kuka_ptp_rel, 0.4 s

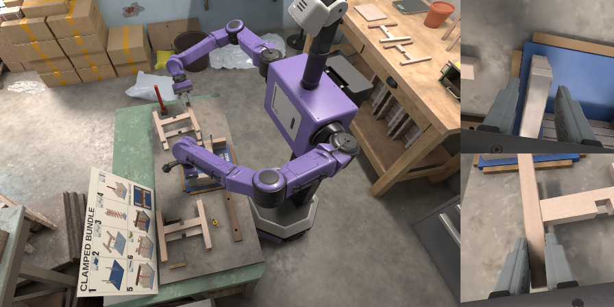R joints 85 88 81 95 108 90 -120, 435 -379 106, 0 70 -71, 100 -1 -1, 21. L joints 98 15 73 79 74 92 25, 534 15 98, 0 0 -100, -18 -98 0, 43. Torso joints 748. Base. Camera 567 557 1042, -19 -52 -83, -93 38 -2

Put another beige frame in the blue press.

R: PTP_REL {A1 3.68, A2 2.78, A3 2.51, A4 11.08, A5 0.19, A6 -9.78, A7 21.66}
R: GRIP(0.3)
L: PTP_REL {A1 2.28, A2 1.07, A3 0.74, A4 -0.34, A5 0.75, A6 2.71, A7 3.48}
L: GRIP(49.5)
